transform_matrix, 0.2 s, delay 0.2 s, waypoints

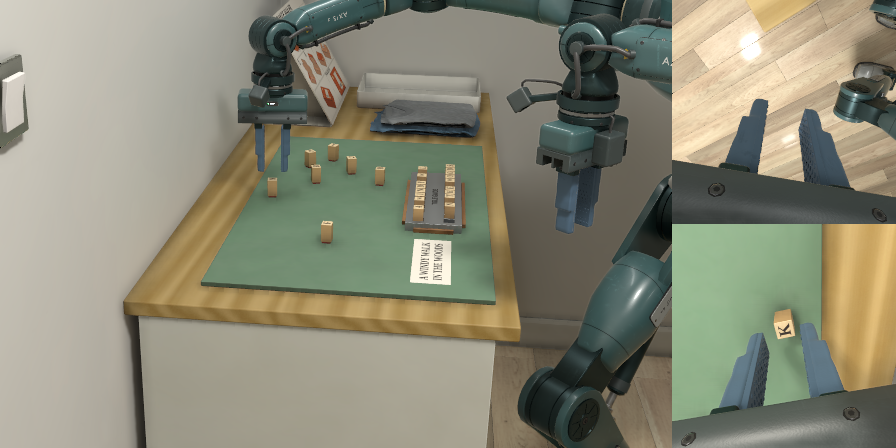R 404 -592 65, 1 0 -100, 77 -64 1, 27. L 414 6 149, 0 1 -100, -100 1 0, 27. Base. Camera 1353 629 562, -62 -69 -36, -75 66 2
right matrix: 0.636 0.771 0.011 0.404 0.771 -0.636 0.004 -0.592 0.010 0.006 -1.000 0.065; gripper: 0.027
left matrix: -0.014 -1.000 0.004 0.414 -1.000 0.014 0.008 0.006 -0.009 -0.004 -1.000 0.149; gripper: 0.027
base: 0.000 0.000 0.000

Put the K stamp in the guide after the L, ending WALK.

right matrix: 0.646 0.763 0.013 0.404 0.763 -0.646 0.004 -0.592 0.012 0.008 -1.000 0.052
left matrix: -0.013 -1.000 0.004 0.414 -1.000 0.013 0.008 0.006 -0.008 -0.003 -1.000 0.149
